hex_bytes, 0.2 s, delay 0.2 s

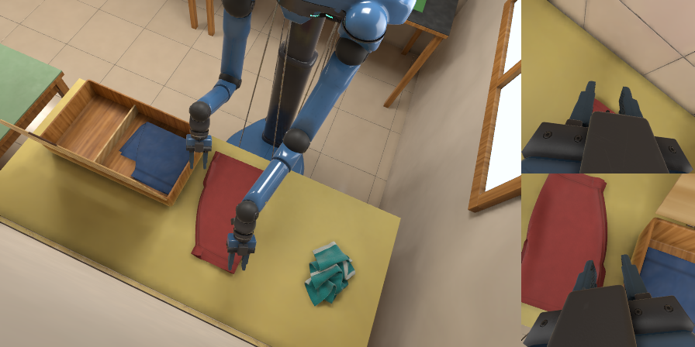R -139 1210 535, -5 79 -61, -99 -12 -7, 40. L 26 1210 147, -12 72 -69, -98 -18 -2, 39. Base. Camera 1403, 8 92 39, 100 -9 0

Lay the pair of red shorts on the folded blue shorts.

8037E483B7A67A29A07A574E7DB79A77078498C807800800800
